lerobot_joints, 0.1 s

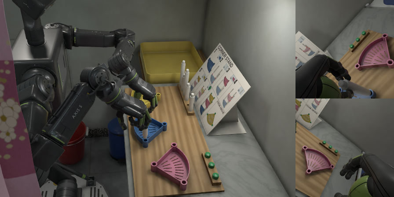R joints 28 84 8 133 85 -93 42, 353 -341 315, 0 0 -100, 100 0 0, 37, tips 15 21 124, 24 72 125, 6 73 125, -10 40 66, -22 39 60. L joints 86 1 -81 103 -129 95 -98, 418 -126 208, 0 -1 -100, -96 26 0, 16, tips 15 -31 124, 23 -62 125, 6 -61 125, -10 -42 58, -21 -41 52. Torso joints 441. Base. Camera 300 -1072 957, 11 80 -59, 99 -12 2
{"right_j1.pos": 28.2, "right_j2.pos": 84.5, "right_j3.pos": 7.6, "right_j4.pos": 133.0, "right_j5.pos": 85.1, "right_j6.pos": -92.8, "right_j7.pos": 42.1, "right_grip.pos": 38, "right_thumb_x.pos": 15.1, "right_thumb_y.pos": 20.8, "right_thumb_z.pos": 124.1, "right_index_x.pos": 23.5, "right_index_y.pos": 72.3, "right_index_z.pos": 125.4, "right_middle_x.pos": 6.5, "right_middle_y.pos": 72.5, "right_middle_z.pos": 125.1, "right_ring_x.pos": -9.6, "right_ring_y.pos": 40.0, "right_ring_z.pos": 66.3, "right_little_x.pos": -21.6, "right_little_y.pos": 39.2, "right_little_z.pos": 59.7, "left_j1.pos": 85.7, "left_j2.pos": 1.5, "left_j3.pos": -81.4, "left_j4.pos": 103.4, "left_j5.pos": -129.4, "left_j6.pos": 94.6, "left_j7.pos": -98.3, "left_grip.pos": 16, "left_thumb_x.pos": 14.9, "left_thumb_y.pos": -30.9, "left_thumb_z.pos": 124.2, "left_index_x.pos": 23.4, "left_index_y.pos": -62.2, "left_index_z.pos": 125.0, "left_middle_x.pos": 5.8, "left_middle_y.pos": -60.6, "left_middle_z.pos": 125.1, "left_ring_x.pos": -10.0, "left_ring_y.pos": -42.4, "left_ring_z.pos": 57.6, "left_little_x.pos": -21.3, "left_little_y.pos": -40.9, "left_little_z.pos": 52.3, "t1.pos": 440.6, "forward.pos": 0.0, "left.pos": 0.0, "turn_left.pos": 0.0}

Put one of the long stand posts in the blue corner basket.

{"right_j1.pos": 28.2, "right_j2.pos": 84.5, "right_j3.pos": 7.6, "right_j4.pos": 133.1, "right_j5.pos": 85.1, "right_j6.pos": -92.8, "right_j7.pos": 42.1, "right_grip.pos": 39, "right_thumb_x.pos": 15.2, "right_thumb_y.pos": 20.5, "right_thumb_z.pos": 124.1, "right_index_x.pos": 23.5, "right_index_y.pos": 72.5, "right_index_z.pos": 125.5, "right_middle_x.pos": 6.5, "right_middle_y.pos": 72.5, "right_middle_z.pos": 124.9, "right_ring_x.pos": -9.6, "right_ring_y.pos": 40.7, "right_ring_z.pos": 65.7, "right_little_x.pos": -21.3, "right_little_y.pos": 38.6, "right_little_z.pos": 59.1, "left_j1.pos": 85.7, "left_j2.pos": 1.5, "left_j3.pos": -81.4, "left_j4.pos": 103.4, "left_j5.pos": -129.4, "left_j6.pos": 94.6, "left_j7.pos": -98.3, "left_grip.pos": 0, "left_thumb_x.pos": 15.0, "left_thumb_y.pos": -36.8, "left_thumb_z.pos": 122.9, "left_index_x.pos": 23.3, "left_index_y.pos": -58.4, "left_index_z.pos": 124.1, "left_middle_x.pos": 5.8, "left_middle_y.pos": -57.6, "left_middle_z.pos": 124.0, "left_ring_x.pos": -10.1, "left_ring_y.pos": -42.6, "left_ring_z.pos": 57.5, "left_little_x.pos": -21.4, "left_little_y.pos": -41.7, "left_little_z.pos": 51.8, "t1.pos": 440.6, "forward.pos": 0.0, "left.pos": -0.1, "turn_left.pos": 0.0}
